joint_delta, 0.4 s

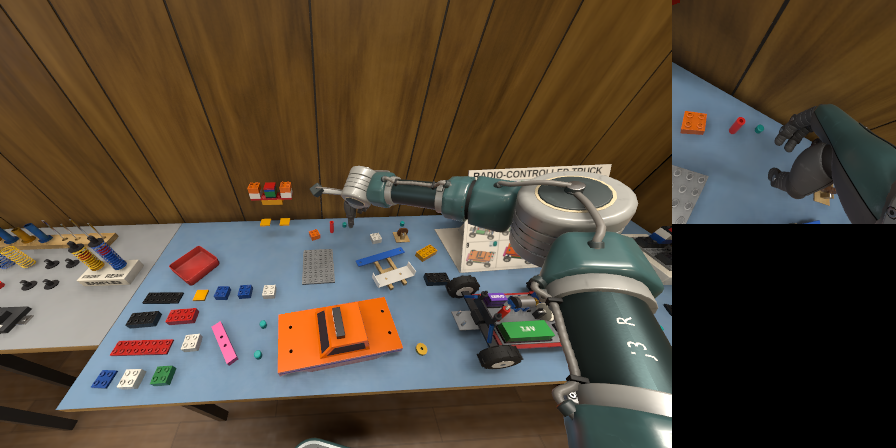R joints 98 11 -110 78 64 -56 72, 663 81 927, 3 0 -100, 99 14 3, 29, tips 15 25 124, 24 69 125, 6 68 125, -10 40 66, -21 39 59. Torso joints 663. Base. Camera 136 16 1391, 72 15 -68, 21 -98 0

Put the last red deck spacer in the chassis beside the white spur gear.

R431389530289575594273501t500500500m500500500r500500500l500500500 B500500500
